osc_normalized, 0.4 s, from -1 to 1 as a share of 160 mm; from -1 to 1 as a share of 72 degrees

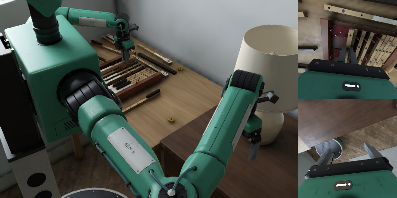R 416 -479 1058, 0 0 -100, 0 -100 0, 110. L 490 443 848, -1 0 -100, 17 -98 0, 11. Base. Camera -146 -1037 1824, 36 71 -61, 87 -49 -5

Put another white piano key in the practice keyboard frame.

[0.000, 0.000, 0.000, 0.000, 0.000, 0.000, -1.00, 0.001, 0.001, -0.058, 0.000, 0.000, 0.000, 0.99, 0.000, 0.000, 0.000]
